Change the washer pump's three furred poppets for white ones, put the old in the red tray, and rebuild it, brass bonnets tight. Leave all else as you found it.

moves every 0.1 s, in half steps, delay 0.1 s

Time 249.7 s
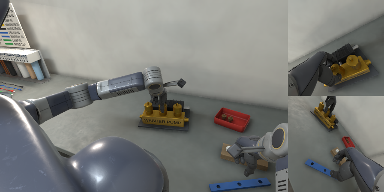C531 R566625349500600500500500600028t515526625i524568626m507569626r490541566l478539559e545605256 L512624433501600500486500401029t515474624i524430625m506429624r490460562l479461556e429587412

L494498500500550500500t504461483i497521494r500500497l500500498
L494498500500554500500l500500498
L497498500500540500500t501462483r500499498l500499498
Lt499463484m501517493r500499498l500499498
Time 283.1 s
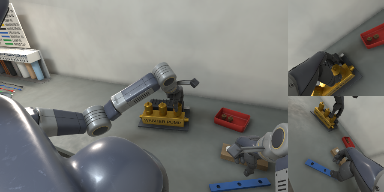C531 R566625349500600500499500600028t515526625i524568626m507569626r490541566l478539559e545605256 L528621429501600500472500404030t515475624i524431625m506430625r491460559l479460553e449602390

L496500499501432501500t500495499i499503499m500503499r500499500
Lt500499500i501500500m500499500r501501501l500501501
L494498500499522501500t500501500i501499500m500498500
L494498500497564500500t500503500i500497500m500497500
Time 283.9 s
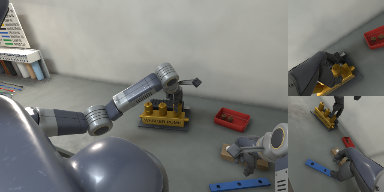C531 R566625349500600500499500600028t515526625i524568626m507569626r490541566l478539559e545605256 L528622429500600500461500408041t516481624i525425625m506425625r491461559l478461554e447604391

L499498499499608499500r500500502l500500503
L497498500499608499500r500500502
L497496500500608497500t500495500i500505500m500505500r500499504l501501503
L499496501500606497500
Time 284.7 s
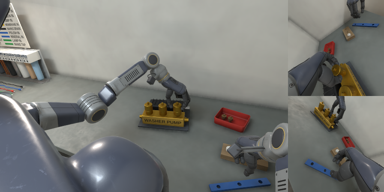C531 R566625349500600500500500600028t515526625i524568626m507569626r490541566l478539559e545605256 L528621429500600500404500529034t516478624i524429626m506429626r490460566l479461560e443595400

L494498500500414500500t501483496i499508498m500508497r500500498l500500498
L496498499500398500500t503472491i498515496m499515494r500500497l500500497
L497498500500394500500t503471490i498516496m499517494r500500497e498528482
L497498500500392500500t503473491r500500497l501500497
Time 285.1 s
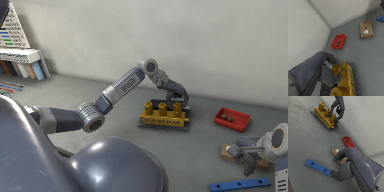C531 R566625348500600500500500600028t515526625i524568626m507569626r490541566l478539559e545605256 L528621429500600500403500475030t515475624i524430625m506429625r490460564l479461558e439605397

L497498500500390500500t503475492i498514496r500500497
L496498502500390500500t502479494i498512497m500514495r500500497l501499498
L494498500500392500500t502482495i499510497m500511496r500500497l500500498
L494498500500398500500t501483496i499509498m500510497l500500498
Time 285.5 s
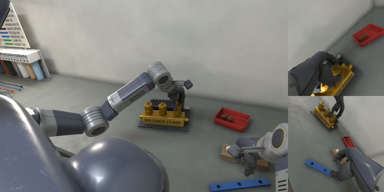C531 R566625349500600500500500600028t515526625i524568626m507569626r490541566l478539559e545605256 L528621429500600500453500412030t516475624i524431625m506430625r490460561l479461555e446604392

L494498500500404500500t501487497i499507499m500508498r500500498l500500498
L494498497501432501500t500494499i499503500m500504499r500499500l500499500
Lt500499500i500499500m500499500r500500501l500500501
L494500500500522500500t500501500i500499500m500498500
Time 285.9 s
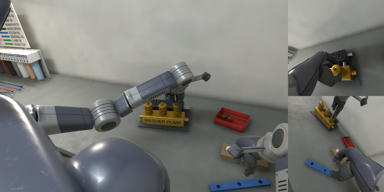C531 R566625349500600500499500600028t515526625i524568626m507569626r490541566l478539559e545605256 L528621429500600500519500402031t516476624i524430626m506430626r491460558l479460553e459593384

L494500500499564499500t500502500i500498500m500498500e453548532
L494500500499586499500t499503500i500497500m500497500
L497500500500592500500t499505500i499495500m500497500r500500502l500500502
L499498499500592500500t499504500i499497500r499499503
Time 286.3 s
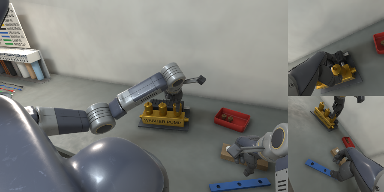C531 R565625349500600500499500600028t515526625i524568626m507569626r490541566l478539559e545605256 L528621429500600500472500404038t516479624i524427626m506426626r491460560l479460554e447603391

L499498499500590500500r499499503
L499498499500590500500r500499503l500500502
L496498499499590499500r500500502
L494498500499590499500r500500502l500500502
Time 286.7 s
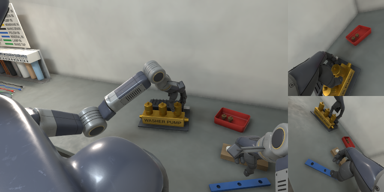C531 R566625349500600500499500600028t515526625i524568626m507569626r490541566l478539559e545605256 L528621429499600500422500437043t515482624i523424626m506425626r490459563l478460556e441606394

L497498500500590500500t500498500i500502500m500502500r500500502l501500502
L497498500501590499500t500495500i500506500m500506500
L497498500499590499500
L499498499499564499500t500496500i500505500m500505500
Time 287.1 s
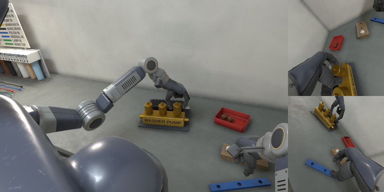C531 R566625349500600500499500600028t515526625i524568626m507569626r490541566l478539559e545605256 L528621429499600500400499502039t515480624i523427626m506427626r490459566l479461559e440601399

L497498497500526497500t499496500i500501499m500500499
L494498497t500493499i500504499m500504499
Lt501483496i499509498m500509497r500500497l500500498
L497498500500498500500t502475492i499513497m499514495
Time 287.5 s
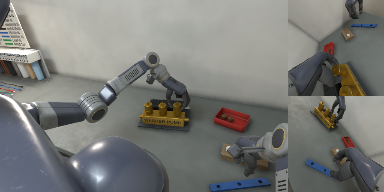C531 R566625349500600500499500600028t515526625i524568626m507569626r490541566l478539559e545605256 L528621429500600500405501530033t515477625i524430625m506429626r490459566l479461559e443595401

L497500500501468501500t502478493i499512497m499513495r500500497l500500497
L497498500501426501500t501479494m499512496r500500497
L496498499500402500500t501481495i498510498m500511497l501499498e473552488
L496498499500394500500t501483496i498509498r500500497l501499498
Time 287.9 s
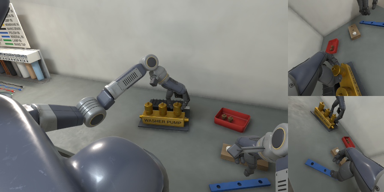C531 R566625349500600500499500600028t515526625i524568626m507569626r490541566l478539559e545605256 L528621429500600500400500503030t516476624i524432625m506431625r490459562l479461556e440601399

L494498500500392500500t501484496m500510497l500499498
L496500499500390500500t501487497i499508498m500509497r500500497l500500498
L496500499500390500500t501489497i499507498m500508497l500500498
L494500500499392501500t501489498r500499498l500499498
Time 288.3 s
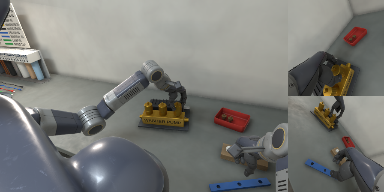C531 R566625349500600500500500600028t515526625i524568626m507569626r490541566l478539559e545605256 L528621429500600500438500422030t515476624i524431625m507430626r490459558l479460553e444605393

L496500499499394501500t501489498i499506499m499508498
L496500499499400501500t501486497i499507499m499508498r499499499l500499499
L496498496500420500500t500491498i499505499m500505499
L496498496500456500500t500498500i500501500m501501500r500501500
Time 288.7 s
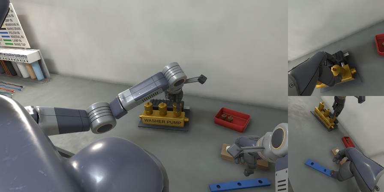C531 R566625349500600500499500600028t515526625i524568626m507569626r490541566l478539559e545605256 L528621430500600500502500400031t516477624i524432625m506431626r490458557l478458551e455597387

Lt500501500i500499500m501499500l500501501
L494500497499498501500t500503500i500498500m500498500
L496500499499512501500t500504499i500497499m500496499
L497498497500540500500t500504500i500496500m500496500
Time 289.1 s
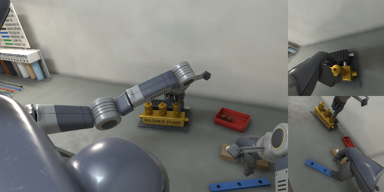C531 R566625349500600500499500600028t515526625i524568626m507569626r490541566l478539559e545605256 L528621429500600500522500402035t516479624i524430626m507429626r490459557l478459552e460592384

L497498500500562500500t500502500i500497500m500497500e453546529
L496500502500572500500i500498500m500498500r500500502l501500501
L496498499500572500500t499494500i500505500m499506500r500500509l501502508
L496498499499572499500i500505500m499506500
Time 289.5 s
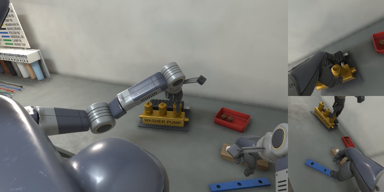C531 R566625349500600500499500600028t515526625i524568626m507569626r490541566l478539559e545605256 L528621429499600500481500402042t516482624i524426625m507425626r490459558l478459552e451600390

L497498500500560497500i500505500m500506500l500501505
L499498499501532499500i500502500m500502499
L497498497500494500500t501486497i499507498m500507497r500500498l500499498
L497500497499442501500t502475493i498512497m499512496r500500497l501500497
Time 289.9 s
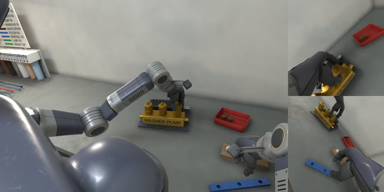C531 R566625349500600500499500600028t515526625i524568626m507569626r490541566l478539559e545605256 L528621430500600500443500418033t515478624i524429626m506430626r490459566l479461560e444606393

L499500499500408500500t502478494i498511497m499510496l501500497e559454476
L499498499500400500500t502482495i499510498m500509497r500500497l501499497
L496496499500408500500t503481495r500500497l501500497
L496490499503444500500t503480494i499511497m500510496r500500497l500500498
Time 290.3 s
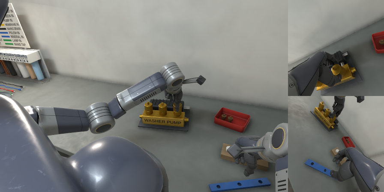C531 R566625348500600500500500600028t515526625i524568626m507569626r490541566l478539559e545605256 L528621429500600499505499400030t515476624i524430625m506431625r490459562l479460556e457594386

L496486499t502481495m500509497r500500497l500500498
L496488499500496500500t501485496i498509498m500507498l500500498
Lt501489498i499506499m500505499r500499497l500499498
hold
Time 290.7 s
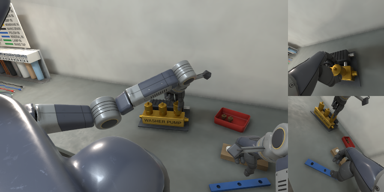C531 R566625349500600500499500600028t515526625i524568626m507569626r490541566l478539559e545605256 L528620429500600500521500402030t515476624i524430625m506431625r491460559l479460553e460591385

L497496500r499499498l500499499
L497492500t500490498r499499499l500499499
L496474499
L496454499t500491498i499505499m500504499r500498499
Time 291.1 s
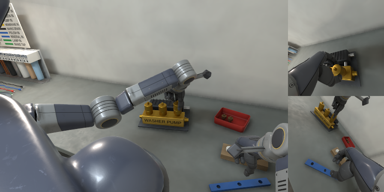C531 R566625349500600500499500600028t515526625i524568626m507569626r490541566l478539559e545605256 L528619429500600500521500402031t515476624i524430625m506431625r490458556l479459551e460590385

L494440500t501489497i499506498m500505498l500499500
L489440500500502500500t501488497
L465454505500514500500t501486497i499507499m500506498
R496498502m500499500 L435472510500526500500t502482495i499509498m499508497
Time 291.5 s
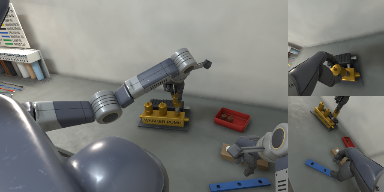C531 R566625349500600500499500600028t515526625i524568626m507569626r490541566l478539559e545605256 L527608429500600500521500402031t515476624i524430625m506431625r490457556l478458551e461585386

R486492520499506499500 L413488513500532500500t502481495i499510498m499509497
R475486543499512499500 L403494515500536500500t502480495i499511497m500510497e419566544
R465482566500516500500 L401496516500536500500t501481495e416558539
R458478581500516500500 L401498516500534500500t501482495m500509497e420550529
